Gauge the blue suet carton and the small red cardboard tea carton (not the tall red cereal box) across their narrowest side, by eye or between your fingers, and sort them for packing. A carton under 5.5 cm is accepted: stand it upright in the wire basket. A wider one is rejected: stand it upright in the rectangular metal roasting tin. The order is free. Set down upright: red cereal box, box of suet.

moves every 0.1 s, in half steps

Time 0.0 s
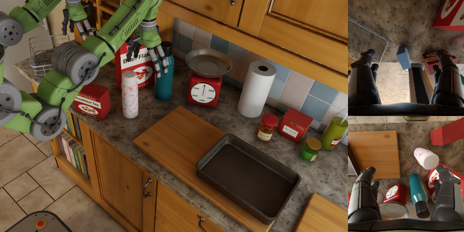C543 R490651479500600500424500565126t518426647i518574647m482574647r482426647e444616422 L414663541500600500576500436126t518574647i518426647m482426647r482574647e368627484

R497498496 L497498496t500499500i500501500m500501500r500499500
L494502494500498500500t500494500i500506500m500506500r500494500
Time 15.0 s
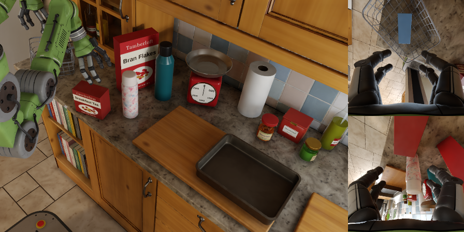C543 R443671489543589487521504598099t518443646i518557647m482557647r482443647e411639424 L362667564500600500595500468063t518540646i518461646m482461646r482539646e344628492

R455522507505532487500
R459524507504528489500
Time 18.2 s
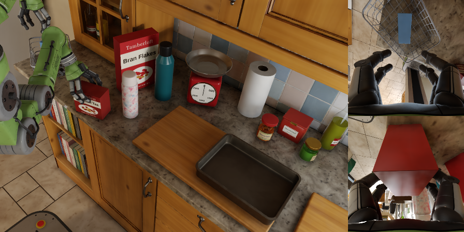C543 R432700492547586481537500593074t518454646i518543647m482543647r482457647e405655427 L362667564500600500595500468063t518540646i518461646m482461646r482539646e344628492

Rt500503500i500495500m500495500r500505500
Rt500504500i500499500m500499500r500505500
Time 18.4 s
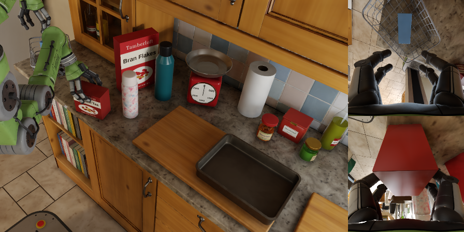C543 R432700492547586481537500593071t518456646i518542647m482542647r482458647e405655427 L362667564500600500595500468063t518540646i518461646m482461646r482539646e344628492

Rt500505500i500501500m500501500r500501500
R500500496t500505500i500501500m500501500r500499500
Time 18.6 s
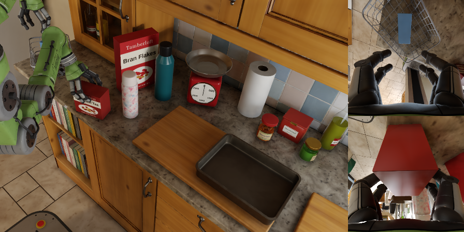C543 R432700492547586481537500593069t518458646i518543647m482543647r482459647e405655427 L362667564500600500595500468063t518540646i518461646m482461646r482539646e344628492

Rt500505500r500499500
Ri500492500m500492500r500507500
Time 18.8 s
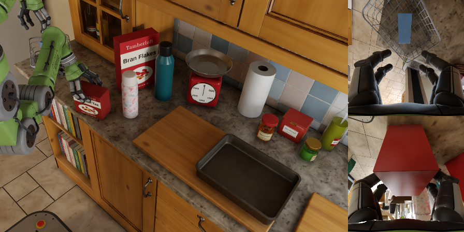C543 R432700492547586481537500593068t518460646i518543647m482544647r482458647e405655427 L362667563500600500595500468063t518540646i518461646m482461646r482539646e344628492

Rt500512498i500480497m500480497r500520497
Rt500520496i500468493m500468493r500530493
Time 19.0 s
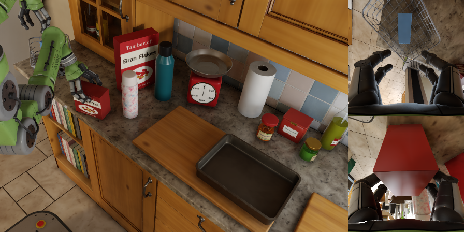C543 R432700492547586481537500593064t518460646i518541646m482541646r482461647e405655427 L362667564500600500595500468063t518540646i518461646m482461646r482539646e344628492

Rt500522496i500467492m500467492r500532492
R499492497i500469493m500469493
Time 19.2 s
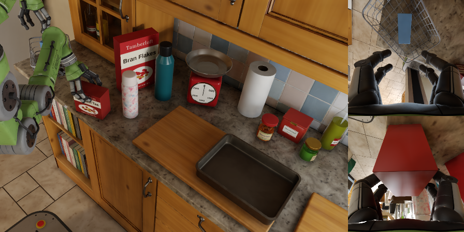C543 R432700492547586481537500593063t518461646i518540646m482540646r482461646e405655427 L362667564500600500595500468063t518540646i518461646m482461646r482539646e344628492

R499480497
R499468497
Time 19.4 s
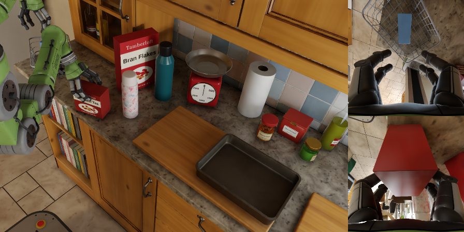C543 R432698492547586481537500593062t518461646i518540646m482540646r482461646e405654427 L362667564500600500595500468063t518540646i518461646m482461646r482539646e344628492

R499464497
R499468497
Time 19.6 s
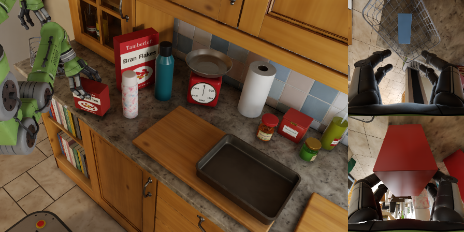C543 R432695492547587481537500593062t518461646i518540646m482540646r482461646e405652427 L362667564500600500595500468063t518540646i518461646m482461646r482539646e344628492

R500478496
R500486496
